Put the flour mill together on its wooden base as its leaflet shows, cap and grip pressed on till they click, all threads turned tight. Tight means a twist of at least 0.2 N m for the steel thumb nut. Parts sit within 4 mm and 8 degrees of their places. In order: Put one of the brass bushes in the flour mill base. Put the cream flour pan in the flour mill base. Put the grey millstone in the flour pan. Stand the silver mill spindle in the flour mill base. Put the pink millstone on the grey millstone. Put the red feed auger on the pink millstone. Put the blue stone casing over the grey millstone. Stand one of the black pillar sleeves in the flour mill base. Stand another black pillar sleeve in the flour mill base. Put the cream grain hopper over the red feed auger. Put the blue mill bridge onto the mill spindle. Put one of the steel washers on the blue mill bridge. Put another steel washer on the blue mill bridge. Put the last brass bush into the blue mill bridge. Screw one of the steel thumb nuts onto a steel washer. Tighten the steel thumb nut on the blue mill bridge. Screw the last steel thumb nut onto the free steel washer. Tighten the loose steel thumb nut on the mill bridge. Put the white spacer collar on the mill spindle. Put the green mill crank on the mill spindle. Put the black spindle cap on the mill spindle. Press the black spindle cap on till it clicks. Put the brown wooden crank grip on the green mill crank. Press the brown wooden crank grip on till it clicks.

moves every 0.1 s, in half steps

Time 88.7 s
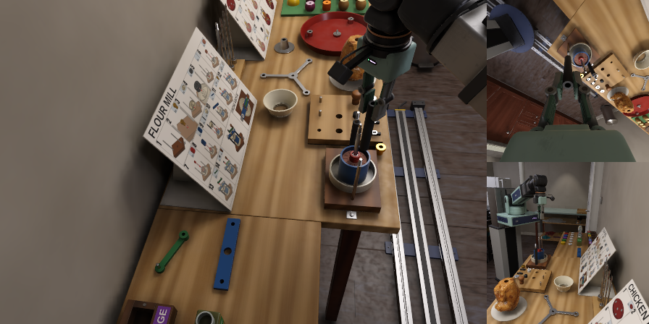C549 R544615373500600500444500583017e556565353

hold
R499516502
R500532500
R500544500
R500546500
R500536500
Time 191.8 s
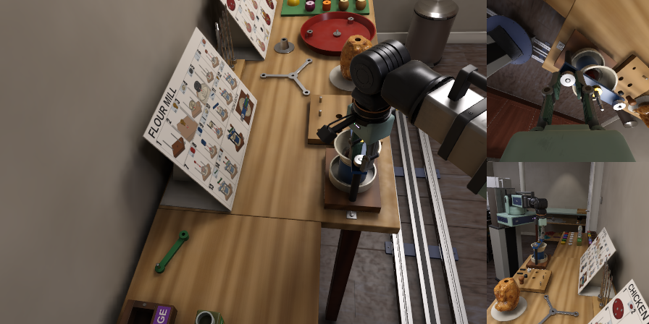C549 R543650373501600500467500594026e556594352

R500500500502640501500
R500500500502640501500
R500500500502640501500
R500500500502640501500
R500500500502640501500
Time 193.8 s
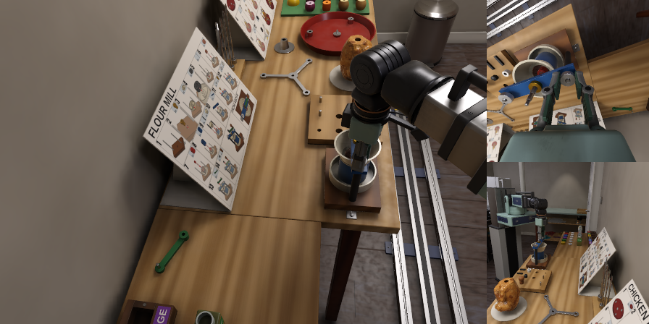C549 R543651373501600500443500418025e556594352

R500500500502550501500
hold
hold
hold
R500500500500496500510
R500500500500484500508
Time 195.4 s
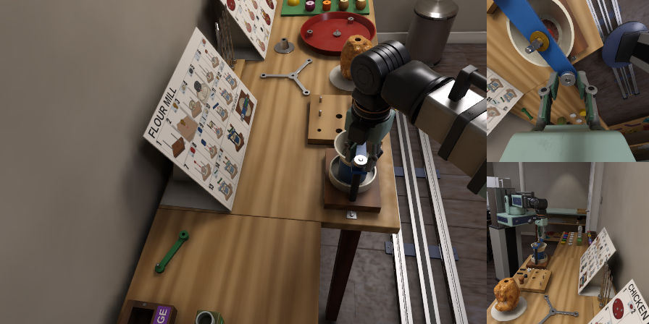C549 R543651373500600500581500441034e556594352

R500500500500360500500
R500500500501360498500
R500500500501360498500
R500500500501360498500
R500500500498360499500
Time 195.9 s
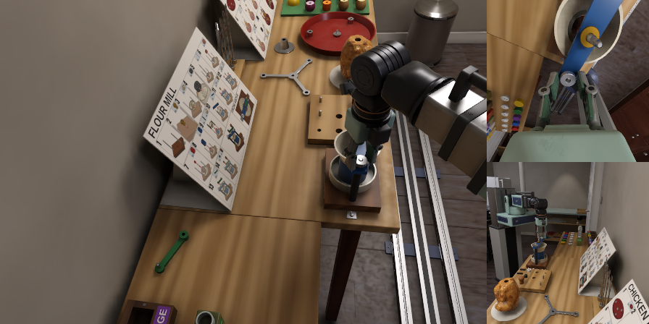C549 R543651373501600501592499538034e556594351

R500500500498360499500
R500500500498360499500
R500500500500360500500
R500500500500360500500
R500500500500360500500
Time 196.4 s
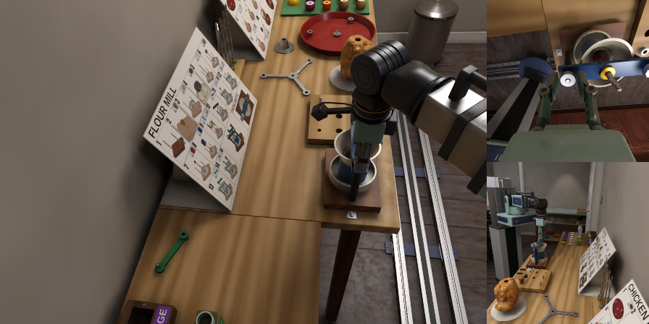C549 R543651373500600500515500599034e556594351

R500500500501360498500
R500500500501360498500
R500500500500360500500
R500500500500360500500
R500500500500360500500
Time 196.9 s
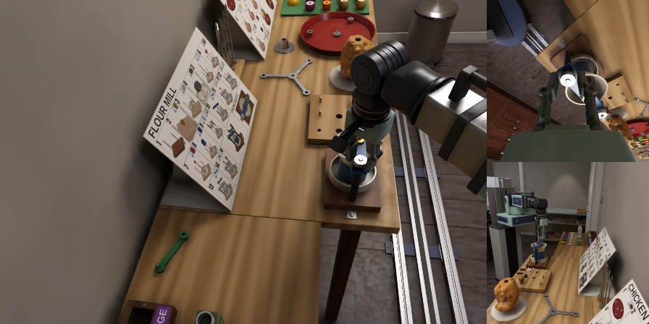C549 R543651373500600500430500572034e556594351

R500500500501360498500
R500500500501360498500
R500500500499368498500
R500500500498406499500
hold
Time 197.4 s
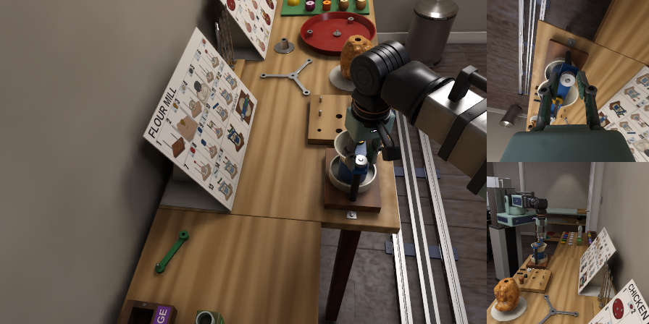C549 R543651373501600500404501474034e556594351

R500500500500484500500
hold
hold
R500500500500504500484
R500500500500516500500
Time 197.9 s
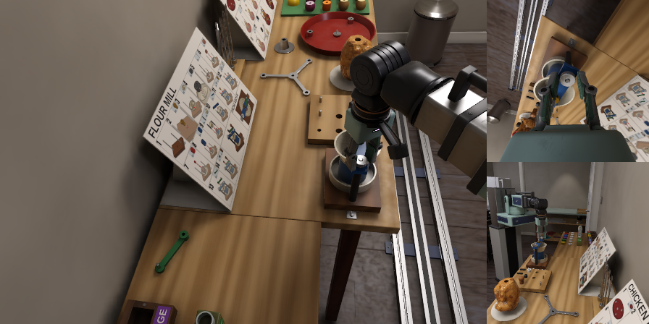C549 R543651373501600500406501467034e556594351

R500500500500554500500
R500500500499596502500
R500500500501626502500
R500500500502636501500
R500500500502638501490
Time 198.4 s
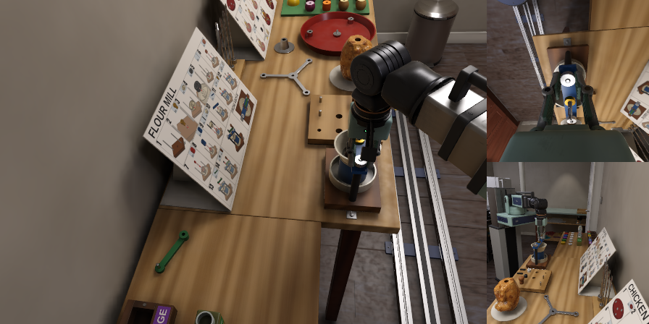C549 R543651373501600500402500521024e556594351

R500500500500640500500
R500500500499640502500
R500500500501640502500
R500500500502640501500
R500500500502640501500
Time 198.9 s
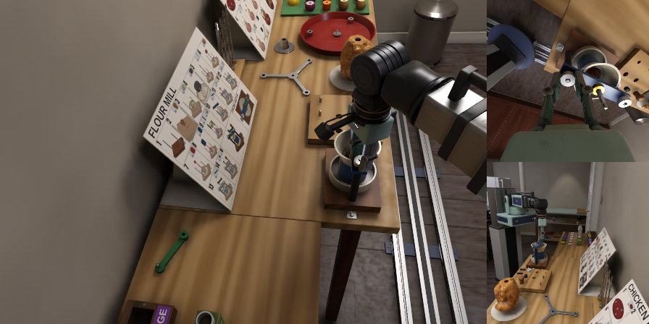C549 R543651373501600500477500597024e556595351

R500500500502640501500
R500500500502640501500
R500500500502640501500
R500500500502640501500
R500500500502640501500
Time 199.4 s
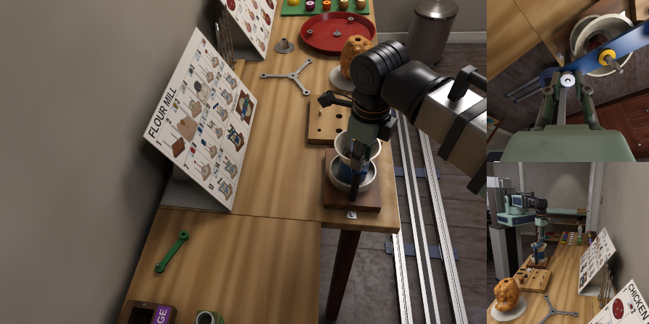C549 R543651373501600500571500570024e556595352

R500500500502640501500
R500500500502640501500
R500500500502640501500
R500500500502640501500
R500500500502642501500
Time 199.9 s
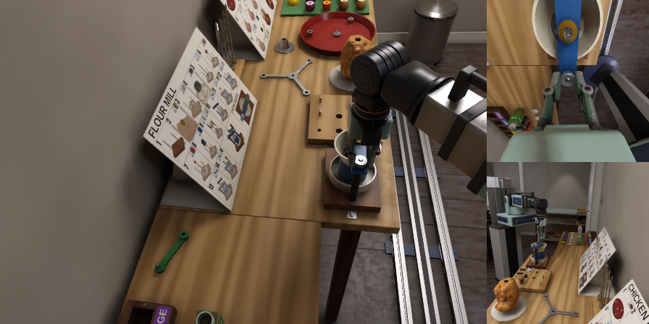C549 R543651373501600500597499476024e556595352

R500500500502642501500
R500500500502640501500
R500500500502640501500
R500500500501640502500
R500500500501640502500
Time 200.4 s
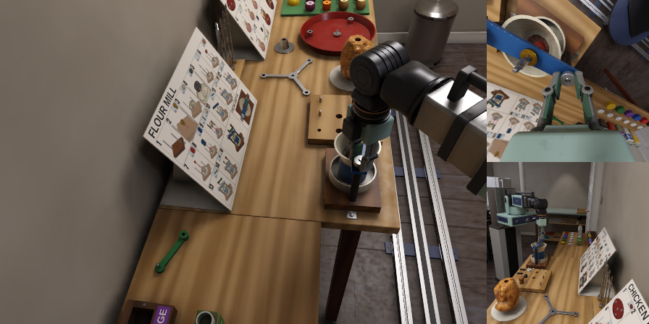C549 R543651373501600500539500408024e556595352

R500500500501640502500
R500500500502640501500
R500500500502632501500
R500500500502594501500
R500500500502552501500
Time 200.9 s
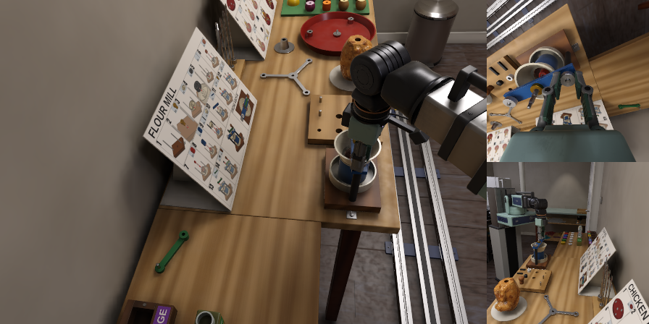C549 R543651373500600500439500421024e556595352

hold
hold
hold
R500500500500494500510
R500500500500482500500
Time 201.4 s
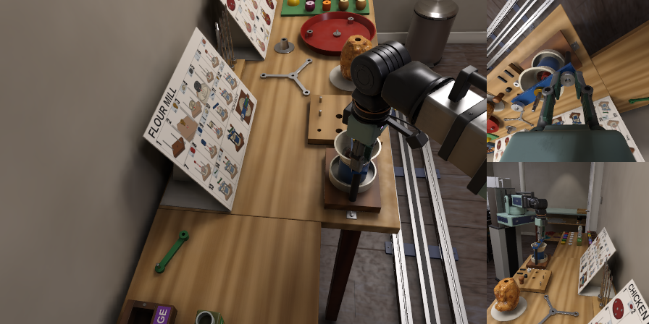C549 R543651373500600500433500426026e556595352

R500500500500446500500
R500500500500406500500
R500500500500376500500
R500500500500364500500
R500500500500360500500
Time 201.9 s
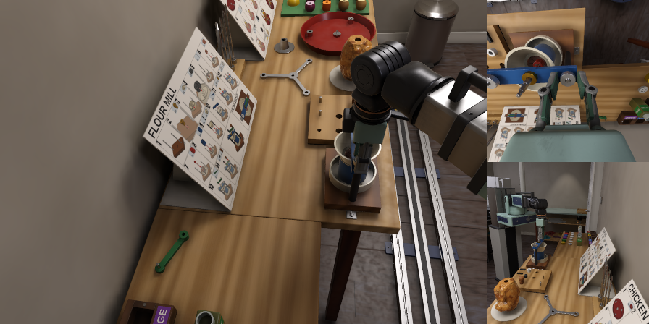C549 R543651373500600500491500400034e556595352

R500500500501360498500
R500500500501360498500
R500500500500360500500
R500500500498360499500
R500500500498360499500
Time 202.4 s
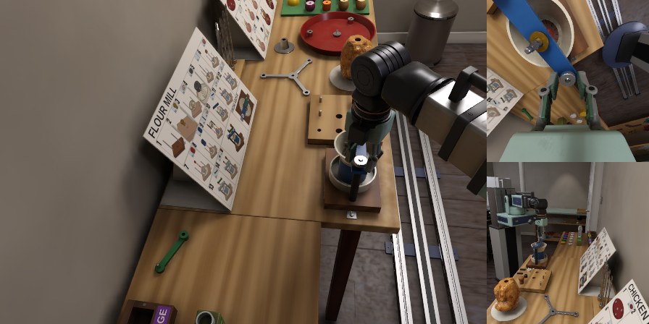C549 R543651373500600500581500441034e556595351

R500500500500360500500
R500500500500360500500
R500500500500360500500
R500500500501360498500
R500500500501360498500
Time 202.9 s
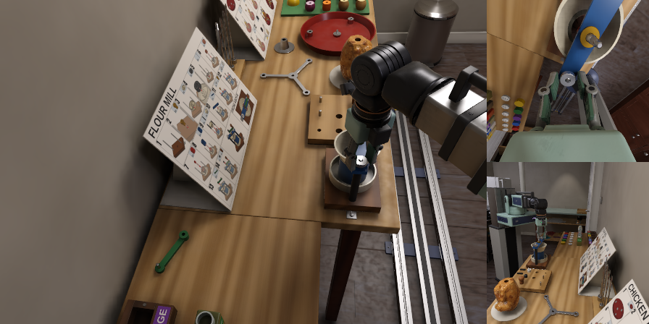C549 R543651373500600500592500538034e556595351

R500500500501360498500
R500500500498360499500
R500500500498360499500
R500500500498360499500
R500500500500360500500
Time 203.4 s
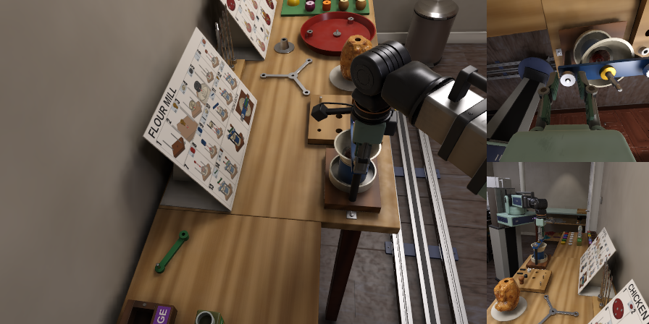C549 R543651373500600500515500599034e556595352

R500500500500360500500
R500500500500360500500
R500500500500360500500
R500500500501360498500
R500500500501360498500
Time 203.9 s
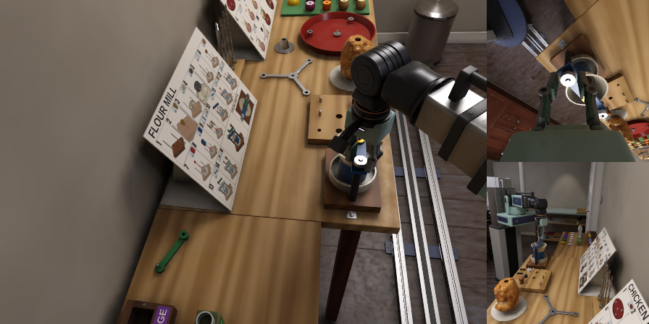C549 R543651373500600500423500564034e556595351

R500500500500360500500
R500500500500360500500
R500500500500368500500
R500500500500406500500
R500500500500450500500
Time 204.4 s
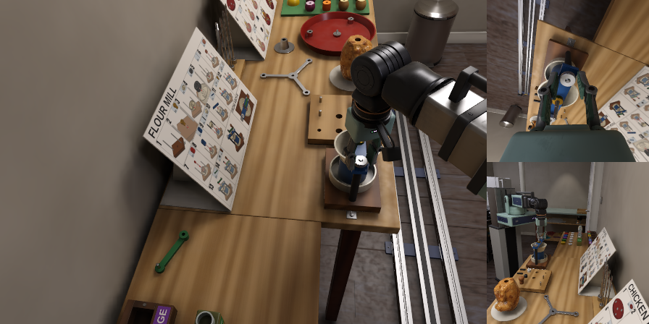C549 R543651373500600501403500474034e556595351

hold
R500500500500496500500
hold
hold
R500500500500506500483
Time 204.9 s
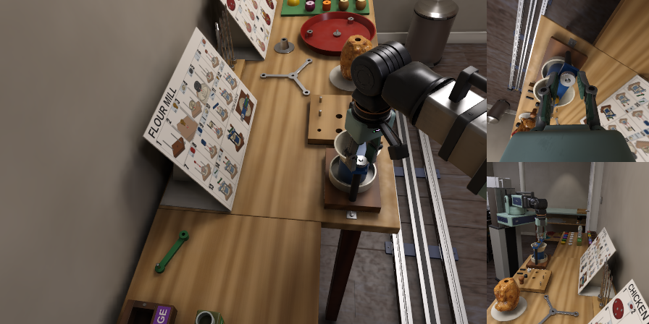C549 R543651373500600501406500467034e556595351

R500500500500516500500
R500500500500554500500
R500500500500594500500
R500500500500626500500
R500500500500636500500
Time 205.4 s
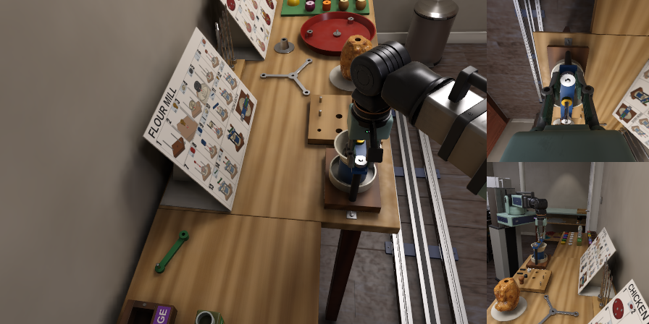C549 R543651373501600500402500521026e556595351

R500500500500640500500
R500500500500640500500
R500500500502640501500
R500500500502640501500
R500500500502640501500
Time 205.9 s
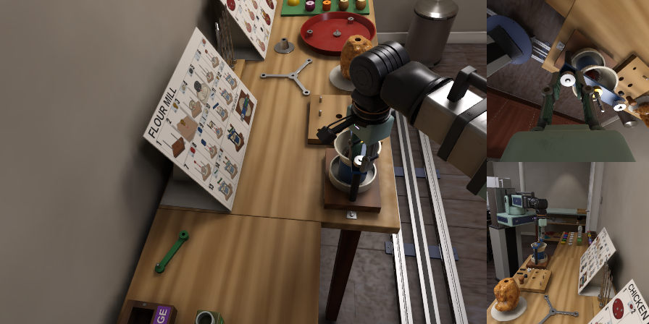C549 R543651373501600500467500594026e556595351

R500500500501640502500
R500500500501640502500
R500500500501640502500
R500500500502640501500
R500500500502640501500
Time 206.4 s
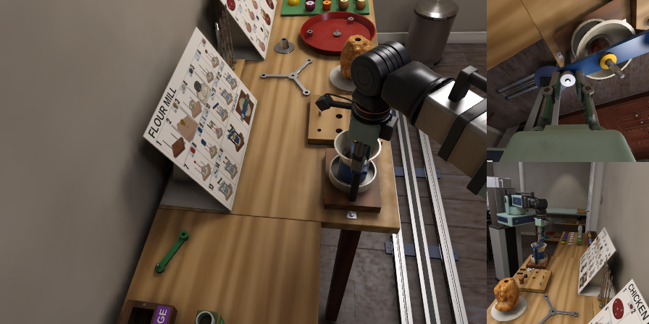C549 R543651373500600500563500577026e556595351

R500500500500640500500
R500500500500640500500
R500500500500640500500
R500500500500640500500
R500500500502640501500
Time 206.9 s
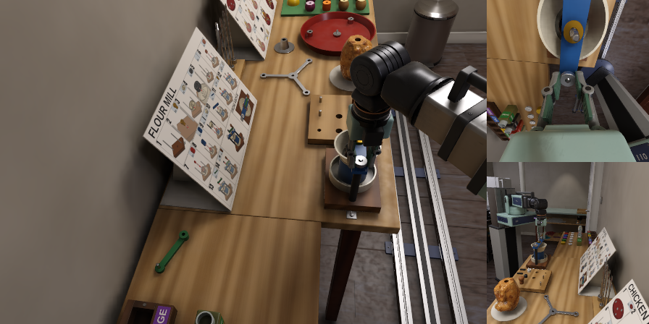C549 R543651373501600500599499486026e556595352

R500500500502640501500
R500500500502640501500
R500500500499640502500
R500500500499642502500
R500500500501642502500
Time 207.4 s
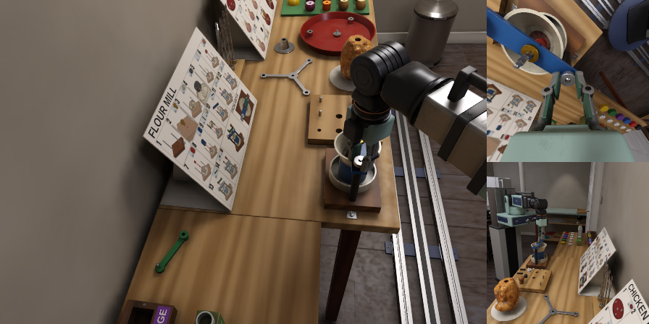C549 R543651373501600500548500413026e556595352

R500500500502640501500
R500500500502640501500
R500500500502640501500
R500500500502632501500
R500500500502594501500
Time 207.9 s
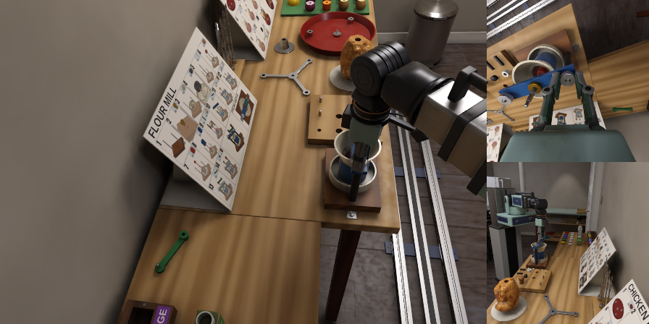C549 R543651373500600500443500418026e556595352

R500500500502550501500
hold
R500500500500504500500
hold
hold
R500500500500496500510
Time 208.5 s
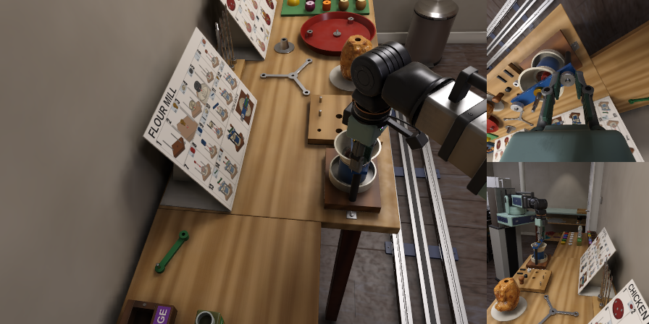C549 R543651373500600500433500426026e556595351

R500500500500484500508
R500500500501446498500
R500500500501404498500
R500500500501374498500
R500500500498364499500
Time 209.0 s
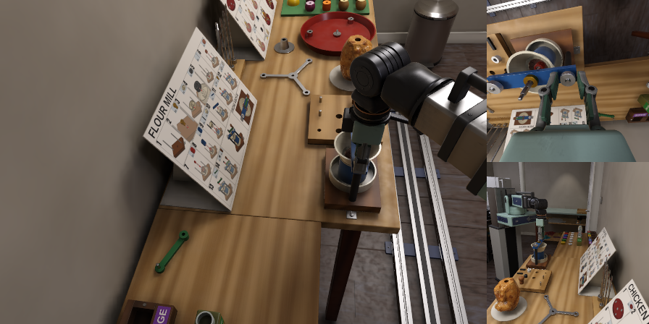C549 R543651373501600501472501404034e556595351

R500500500498362499500
R500500500498360499500
R500500500500360500500
R500500500500360500500
R500500500500360500500
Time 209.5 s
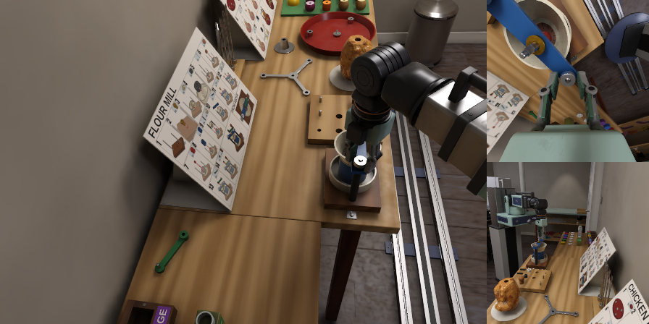C549 R543651373500600500574500433034e556595351

R500500500500360500500
R500500500501360498500
R500500500501360498500
R500500500499360498500
R500500500498360499500
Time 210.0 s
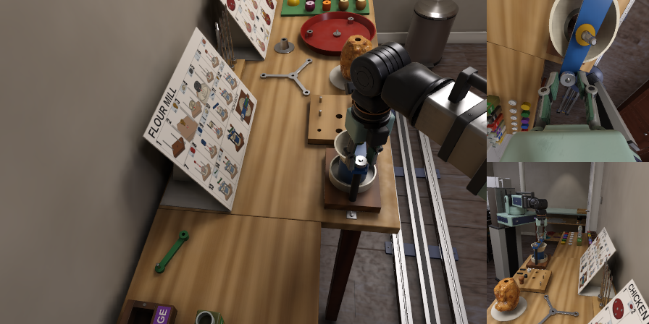C549 R543651373501600501596499529034e556595351

R500500500498360499500
R500500500500360500500
R500500500500360500500
R500500500500360500500
R500500500501360498500
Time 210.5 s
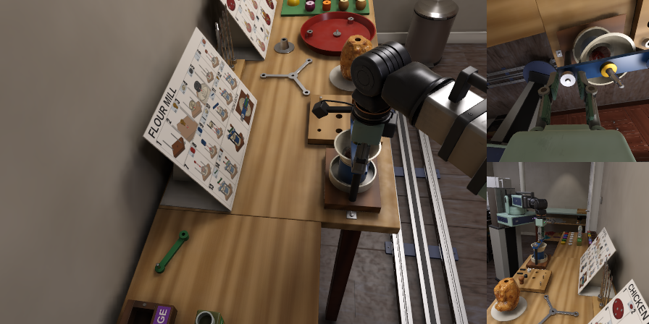C549 R543651373500600500535500594034e556595351

R500500500501360498500
R500500500501360498500
R500500500498360499500
R500500500498360499500
R500500500500360500500
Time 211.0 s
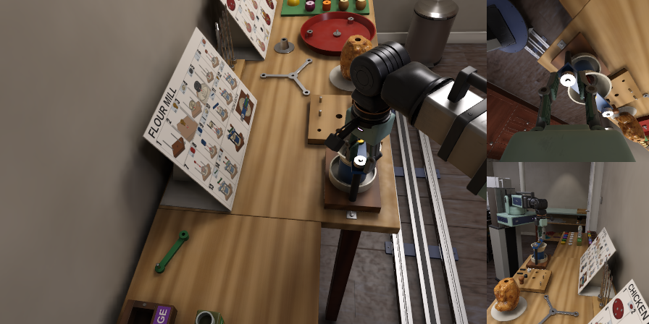C549 R543651373501600500430500572034e556595352

R500500500500360500500
R500500500500360500500
R500500500500360500500
R500500500500368500500
R500500500500406500500
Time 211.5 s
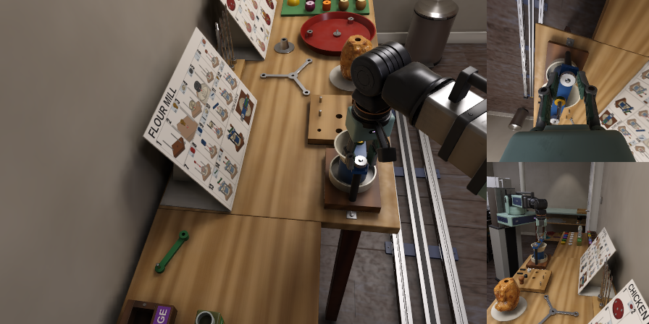C549 R543651373500600500402500480034e556595351

R500500500501450498500
hold
R500500500500496500500
hold
hold
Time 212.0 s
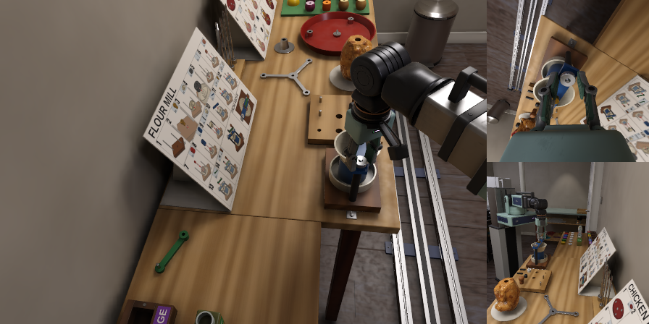C549 R543651373500600500406500467034e556595351

R500500500500506500484
R500500500500518500500
R500500500500554500500
R500500500500594500500
R500500500500624500500
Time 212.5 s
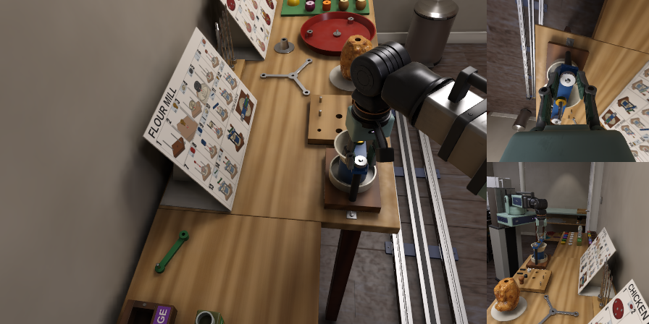C549 R543651373500600500400500501027e556595351

R500500500500636500500
R500500500500640500500
R500500500502640501500
R500500500502640501500
R500500500502640501500
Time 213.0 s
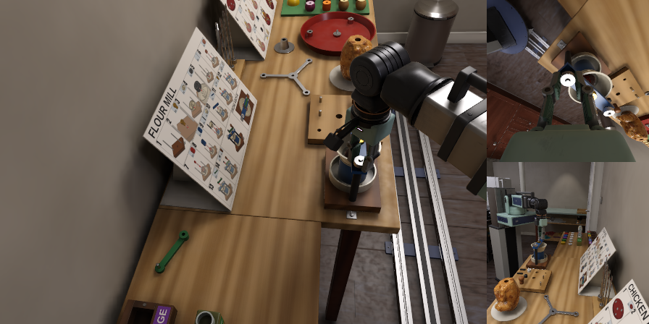C549 R543651373501600500448500586024e556595351

R500500500501640502490
R500500500501640502500
R500500500502640501500
R500500500500640500500
R500500500500640500500
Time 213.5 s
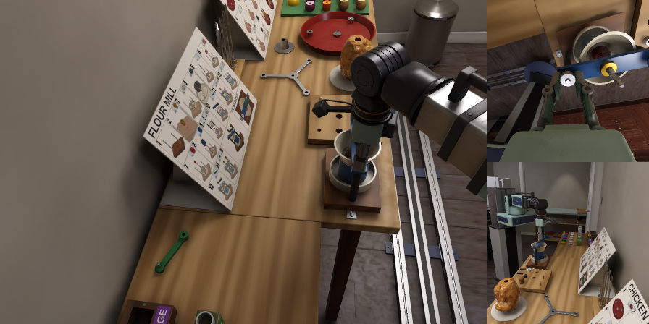C549 R543651373500600500537500593024e556595351

R500500500500640500500
R500500500502640501500
R500500500502640501500
R500500500502640501500
R500500500502640501500
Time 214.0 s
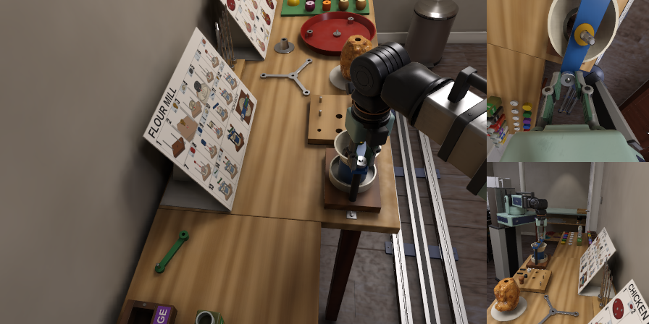C549 R543651373501600500600499506024e556595351

R500500500500640500500
R500500500502640501500
R500500500501640502500
R500500500501640502500
R500500500501640502500
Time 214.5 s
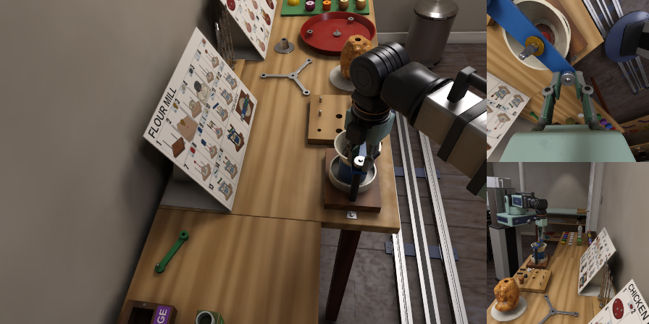C549 R543651373501600500557500418024e556595352

R500500500502642501500
R500500500502642501500
R500500500502642501500
R500500500502644501490
R500500500500636500490
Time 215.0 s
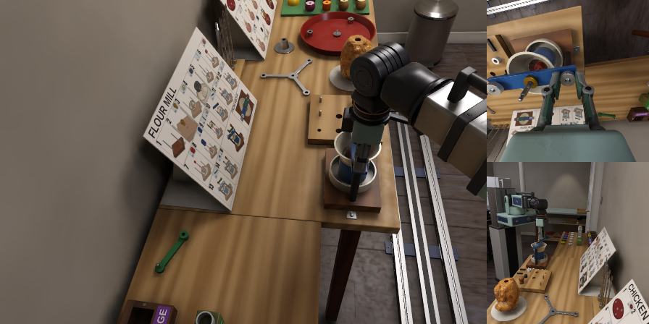C549 R543651373501600500470501405026e556595351

R500500500500598500500
R500500500500552500500
hold
hold
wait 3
R500500500500502500513
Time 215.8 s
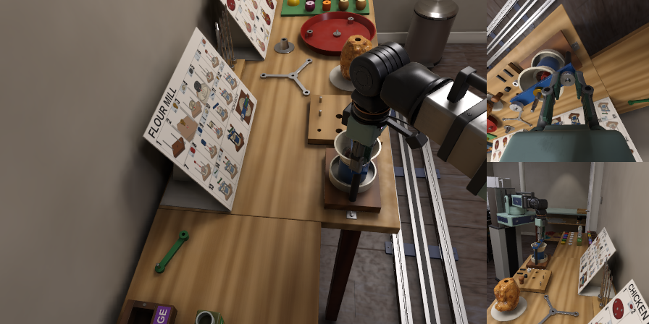C549 R543651373501600500434501425025e556595352

hold
hold
hold
hold
hold
R502488501
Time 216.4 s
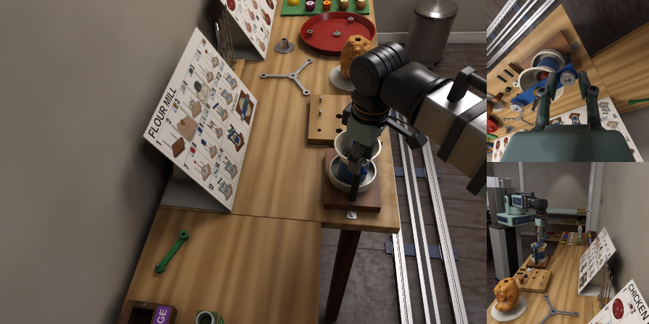C549 R543651373501600500433501426038e556595352

R501466504
R505440518
R511420542
R518416569
R523420589
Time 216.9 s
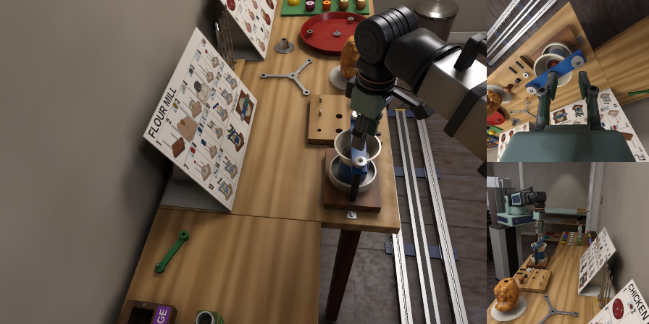C549 R545638381501600500433501426038e557585357

R526434602
R528448611500500500500
R530468618
R533488623
R531514620
